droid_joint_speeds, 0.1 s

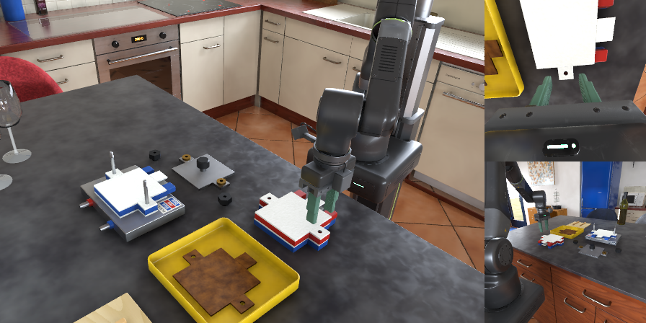R joints -23 34 87 0 58 121, 532 128 88, 0 0 -100, -99 13 0, 46. Torso joints 529. Base. Camera 1164 431 628, -66 -54 -53, -65 76 4

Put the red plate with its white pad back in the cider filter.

[0.00, 0.16, 0.09, 0.05, -0.25, -0.02, 0.58, 0.001, 0.000, 0.000, 0.00]
